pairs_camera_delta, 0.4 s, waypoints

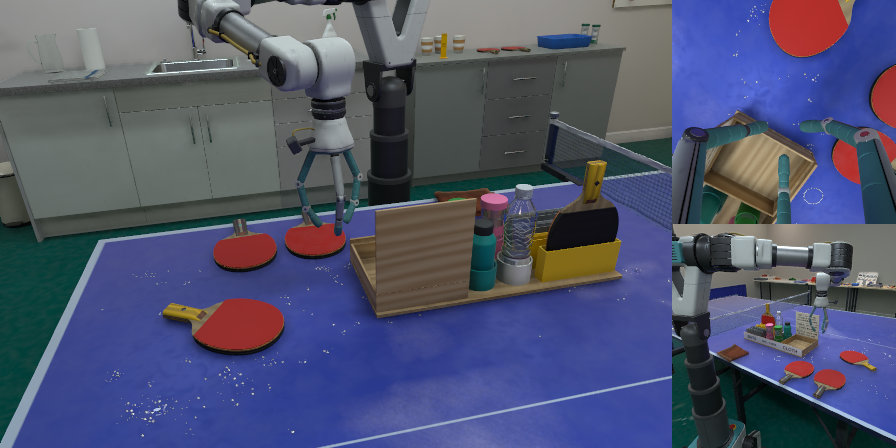R -3 -2 942, 4 91 42, -22 -40 89, 48, tips 0 -30 200, 26 15 200, -27 15 200. Base. Camera 576, -4 -90 -44

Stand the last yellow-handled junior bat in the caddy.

position x=-158 y=+62 z=-2 rotation rx=+0.5 ry=-0.1 rz=+0.1 grip=+1 thumb thumb_x=+0 thumb_y=+0 thumb_z=+0 index index_x=+0 index_y=+1 index_z=+0 middle middle_x=+0 middle_y=+0 middle_z=+0 | base forward=+0 left=+0 turn_left=+0.0
